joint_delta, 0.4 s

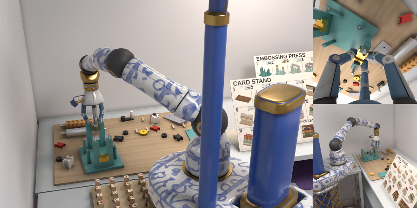R joints -22 61 -43 66 41 73 8, 632 14 127, -8 4 -100, 87 -48 -9, 21, tips 0 -30 151, 12 5 146, -11 6 146. Torso joints 579. Base. Camera -634 921 935, 64 -64 -43, -71 -70 -1

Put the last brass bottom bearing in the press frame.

R502548507504531458485485t500507498i500497499m501495499
